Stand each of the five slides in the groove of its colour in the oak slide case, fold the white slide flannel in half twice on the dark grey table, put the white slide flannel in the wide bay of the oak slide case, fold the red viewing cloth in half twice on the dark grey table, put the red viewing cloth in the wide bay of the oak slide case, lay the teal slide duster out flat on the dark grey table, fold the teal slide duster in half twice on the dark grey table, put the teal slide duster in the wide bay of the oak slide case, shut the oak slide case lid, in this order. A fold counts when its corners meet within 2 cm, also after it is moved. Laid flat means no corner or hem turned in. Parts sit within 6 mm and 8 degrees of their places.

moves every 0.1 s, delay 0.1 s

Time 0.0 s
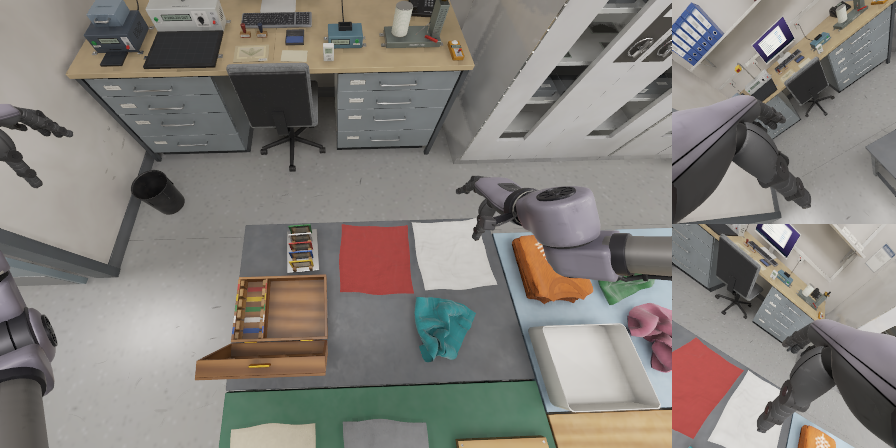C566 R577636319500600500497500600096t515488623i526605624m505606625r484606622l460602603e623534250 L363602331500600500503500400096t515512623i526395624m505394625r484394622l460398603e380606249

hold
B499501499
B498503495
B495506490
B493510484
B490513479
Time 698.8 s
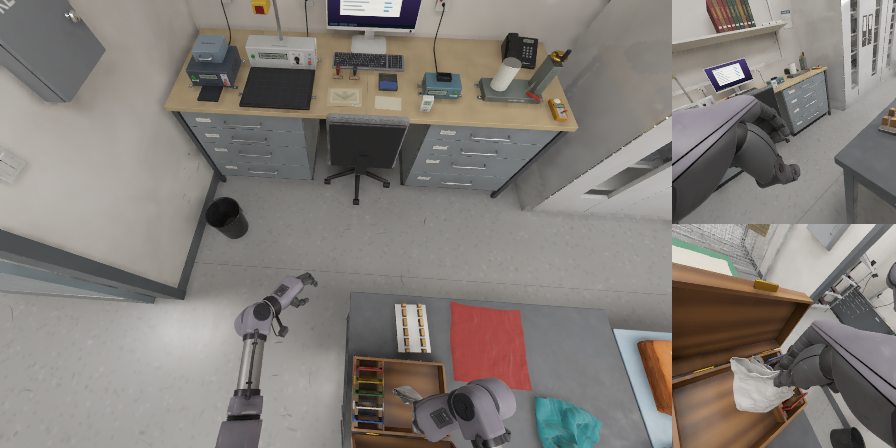C566 R557707206499600500417499444000t513538626i521552626m505552626r488543556l472540551e576628150 L476722289547588510462530413043t515482624i523424625m505424625r489460566l473463559e451652192

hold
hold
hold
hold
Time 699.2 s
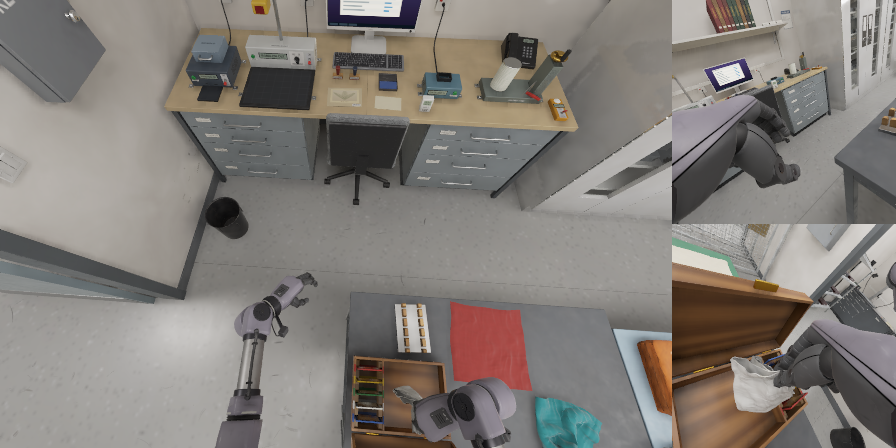C566 R557707206499600500417499444000t513538626i521552626m505552626r488543556l472540551e576628150 L476722289547588510462530413043t515482624i523424625m505424625r489460566l473463559e451652192

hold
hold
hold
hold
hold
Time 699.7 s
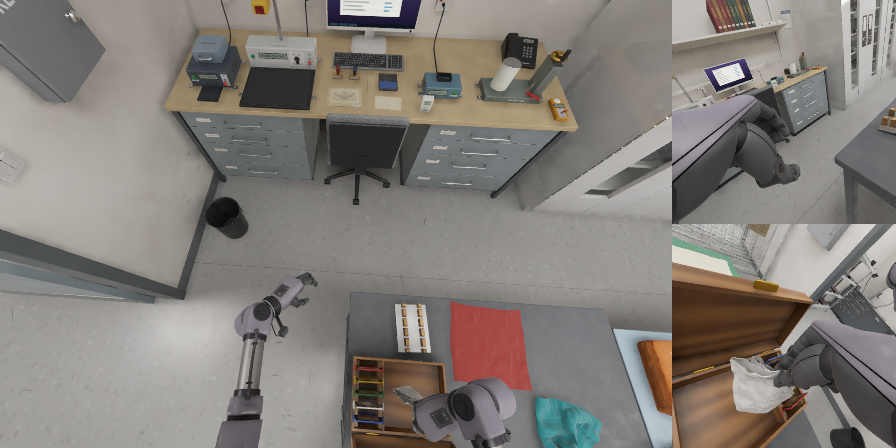C566 R557707206499600500417499444000t513538626i521552626m505552626r488543556l472540551e576628150 L476722289547588510462530413043t515482624i523424625m505424625r489460566l473463559e451652192

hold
R500503500498499502500
R500507499496499505500
R500510499496499507500
R500510498495498507500
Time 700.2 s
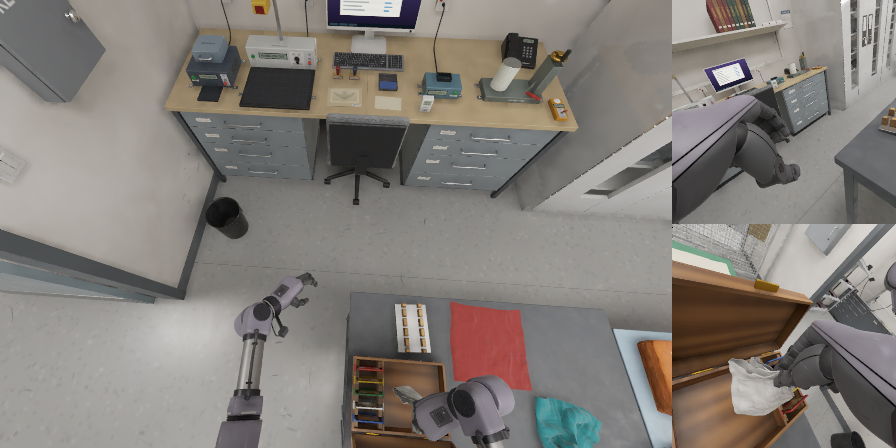C566 R557709206496600497418495444000t513538626i521552626m505552626r488543556l472540551e578629152 L476722289546588510462530413043t515482624i523424625m505424625r489460566l473463559e451652192

R500511499494498508500
R500512499494498508500
R501512499494498508500
R500513499494498509500
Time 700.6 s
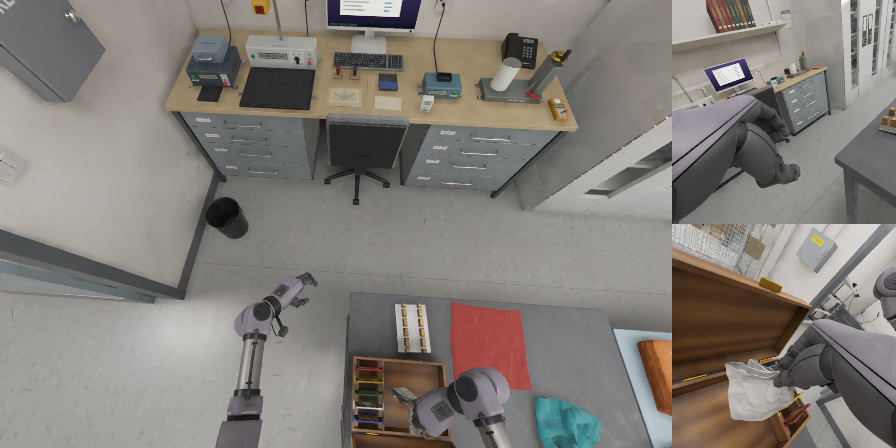C566 R557713205485598488420481443000t513538626i521552626m505552626r488543556l472540551e582632158 L476722289546588510462530413043t515482624i523424625m505424625r489460566l473463559e451652192

R500513499493498509500
R499513498493498509500
R499512498494498508500
R500511498495498507500
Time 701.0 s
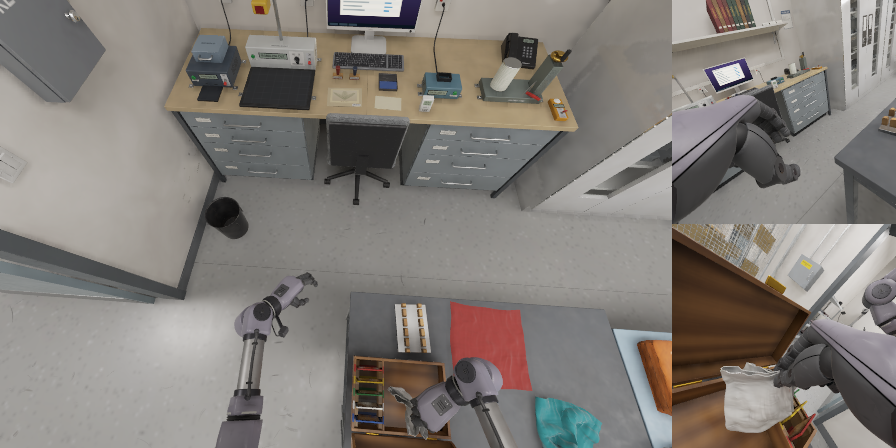C566 R556719204473594478426465443000t513538626i521552626m505552626r488543556l472540551e583637166 L476722289546588510462530413043t515482624i523424625m505424625r489460566l473463559e451652192

R500510499495498506500
R500508499496499505500
R500504500498499503500
hold
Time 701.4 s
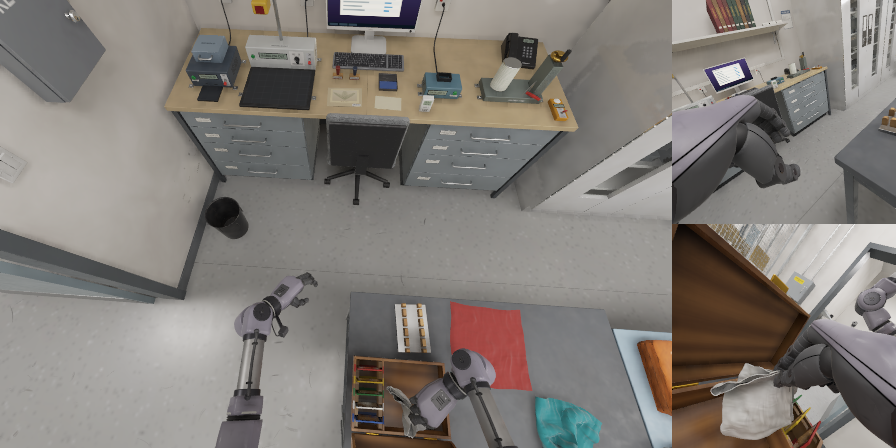C566 R556723203464589471431454444000t513538626i521552626m505552626r488543556l472540551e581641172 L476722289546588510462530413043t515482624i523424625m505424625r489460566l473463559e451652192

R500500500500500500500
hold
hold
hold
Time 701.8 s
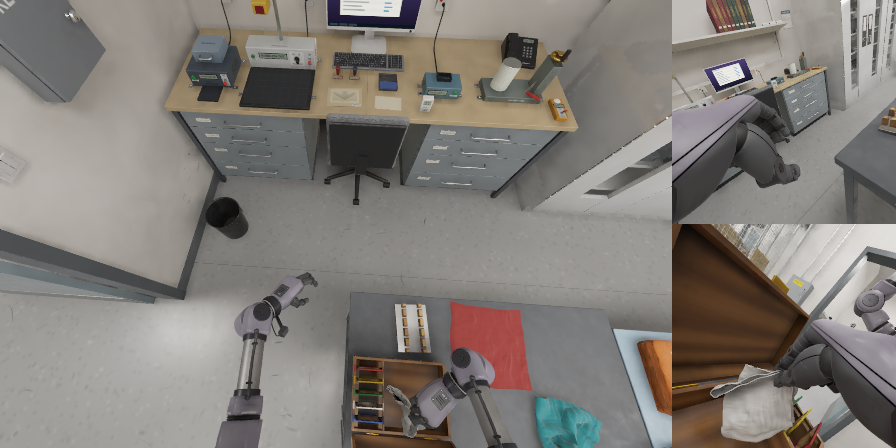C566 R556723203464588470432453444000t513538626i521552626m505552626r488543556l472540551e581642173 L476722289547588510462530413043t515482624i523424625m505424625r489460566l473463559e451652192

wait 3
R498500497501500499500
R496499494501500498500
R494498491502500498500
R494498492502500498500
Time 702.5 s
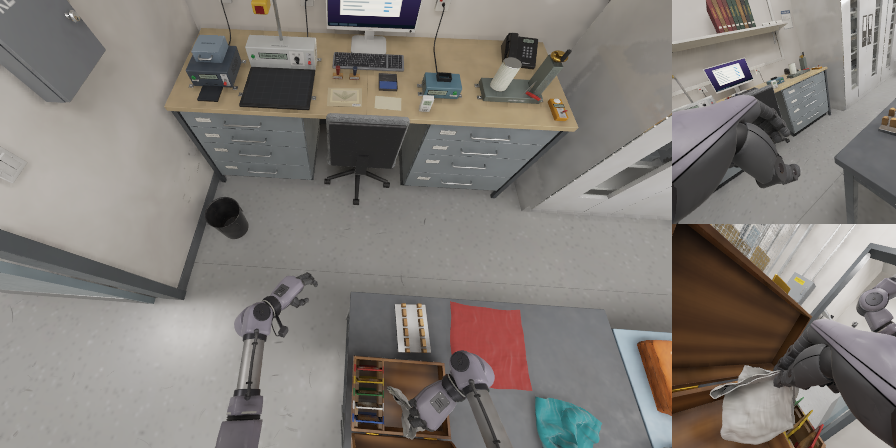C566 R555723202465589471431455444000t513538626i521552626m505552626r488543556l472540551e580641171 L476722289546588510462530413043t515482624i523424625m505424625r489460566l473463559e451652192

R495499492502500498500
R495499493502500498500
R497499495
R500500499500500499500
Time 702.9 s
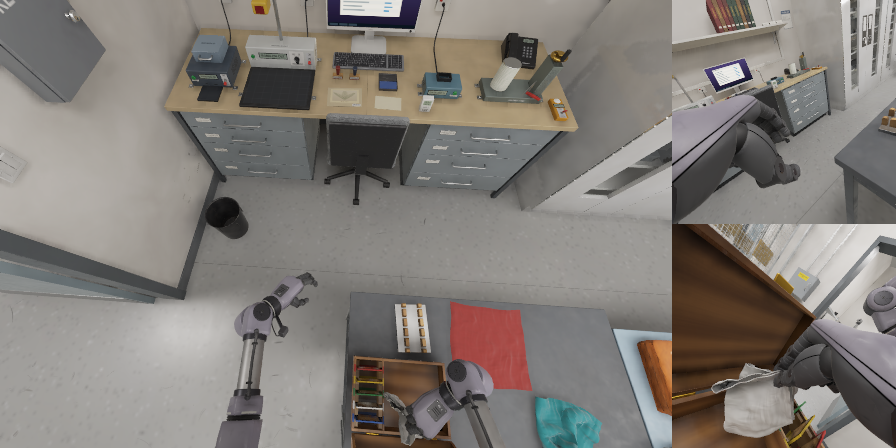C566 R553723198468591474430459442000t513538626i521552626m505552626r488543556l472540551e578639166 L476722289547588510462530413043t515482624i523424625m505424625r489460566l473463559e451652192

R504503503500500499500
R507506506501500499500
R508507507
R508507507501499499500
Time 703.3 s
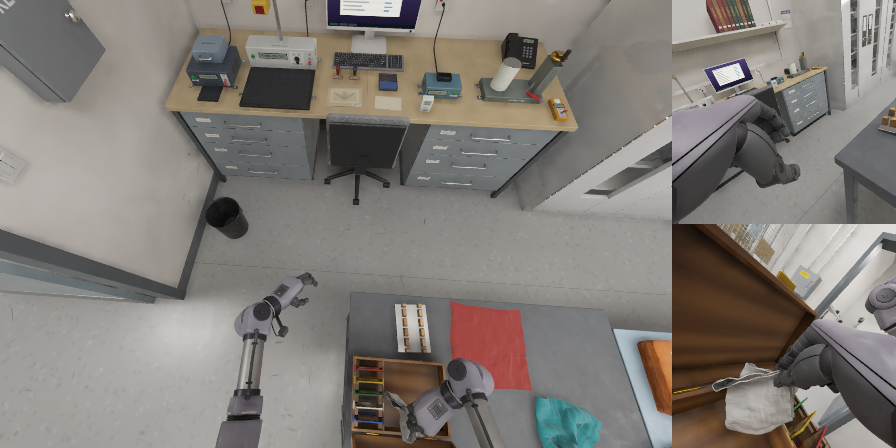C566 R555724200469592475429460442000t513538626i521552626m505552626r488543556l472540551e579640167 L476722289546588510462530413043t515482624i523424625m505424625r489460566l473463559e451652192

R508508508501499498500
R508508507
R508508507501500499500
R508509506502500498500
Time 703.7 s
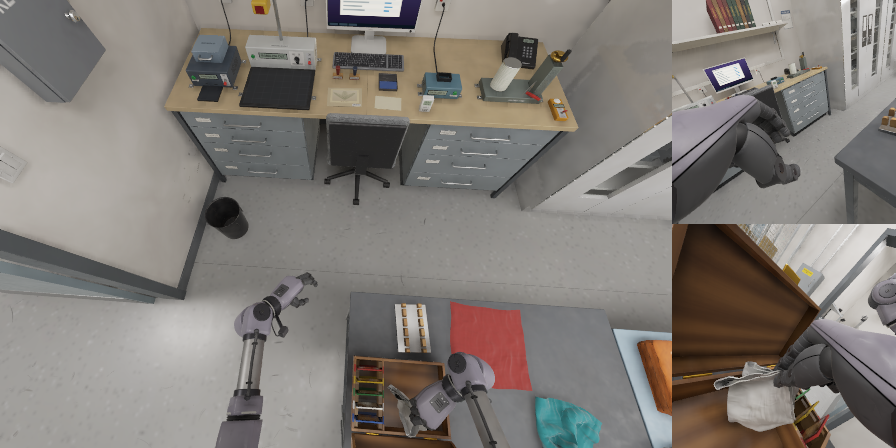C566 R558728203471592476429462441000t513538626i521552626m505552626r488543556l472540551e579641171 L476722289546588510462530413043t515482624i523424625m505424625r489460566l473463559e451652192

R507509506
R507509506501499499500
R507510507501499499500
R506509506
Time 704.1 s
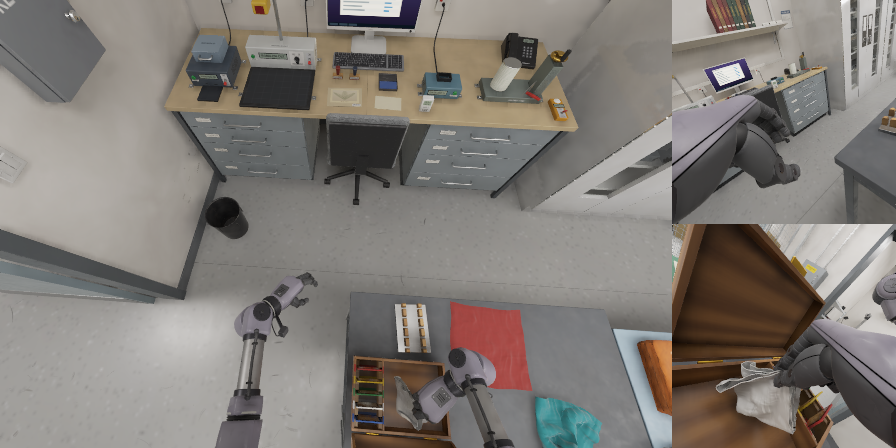C566 R561732206473594477429465440000t513538626i521552626m505552626r488543556l472540551e580643175 L476722289546588510462530413043t515482624i523424625m505424625r489460566l473463559e451652192

R503505503501500499500
R502502501
hold
hold
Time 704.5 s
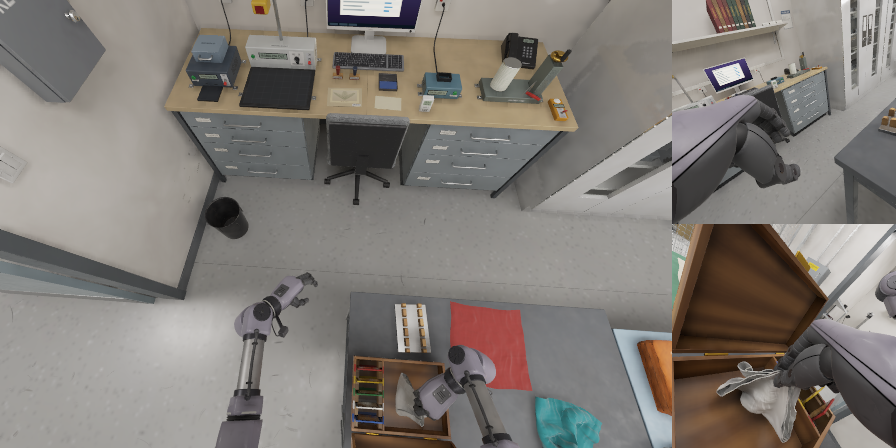C566 R563734207474594478428466439000t513538626i521552626m505552626r488543556l472540551e580644177 L476722288547588510462530413043t515482624i523424625m505424625r489460566l473463559e451652192

hold
hold
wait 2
R499492499
R499485499500501500500
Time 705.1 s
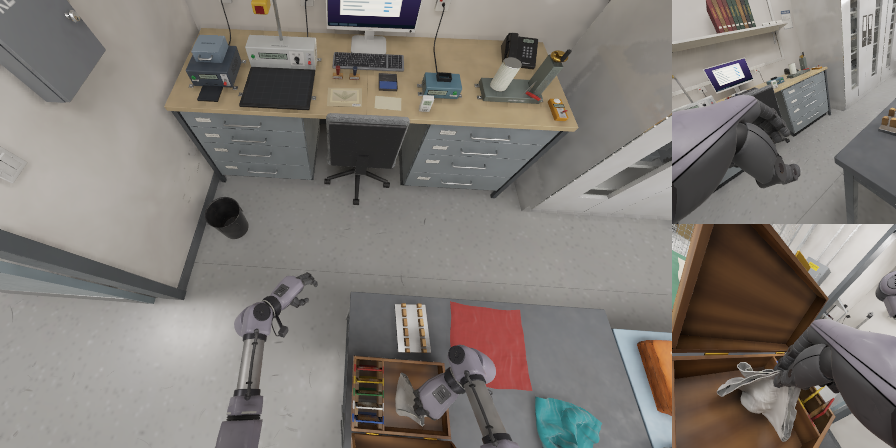C566 R563734207474594478428466439000t513538626i521552626m505552626r488543556l472540551e580644177 L476722289547588510462530413043t515482624i523424625m505424625r489460566l473463559e451652192

R498480498
R497479497500501500500
R495480496499502500500
R494482495
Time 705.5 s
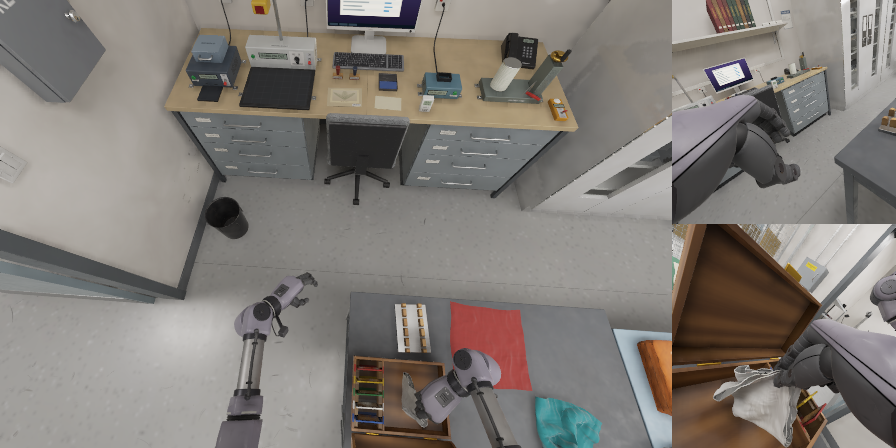C566 R562726206474594479427467440000t513538626i521552626m505552626r488543556l472540551e583640172 L476722289547588510462530413043t515482624i523424625m505424625r489460566l473463559e450652192

R493487494500501501500
R492491493500502501500
R489495491
R487497489500502500500
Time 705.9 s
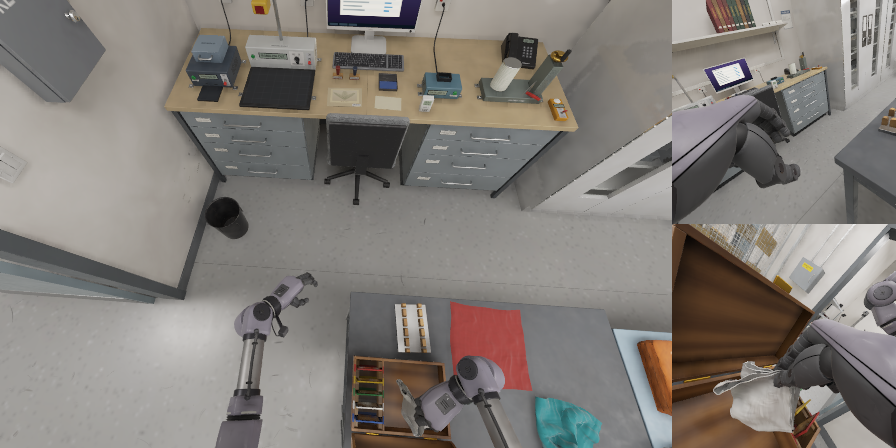C566 R559720204473594479426466442000t513538626i521552626m505552626r488543556l472540551e585637166 L476722289547588510462530413043t515482624i523424625m505424625r489460566l473463559e450652192

R485498487
R485498487500501500500
R485499488500501500500
R487500490
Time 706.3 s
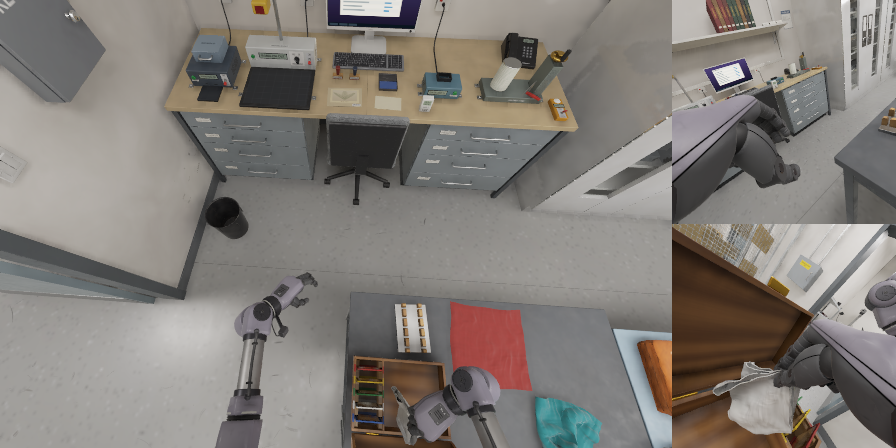C566 R553719199473594479425466444000t513538626i521552626m505552626r488543556l472540551e580635161 L476722289547588510462530413043t515482624i523424625m505424625r489460566l473463559e451652192

R492500494
hold
hold
hold
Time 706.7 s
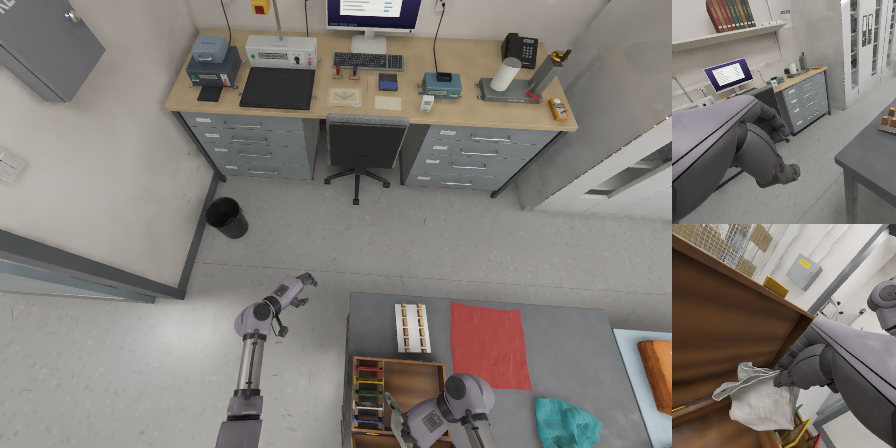C566 R549719196473594480424466444000t513538626i521552626m505552626r488543556l472540551e576635158 L476722289546588510462530413043t515482624i523424625m505424625r489460566l473463559e451652192

R500500500
hold
hold
hold
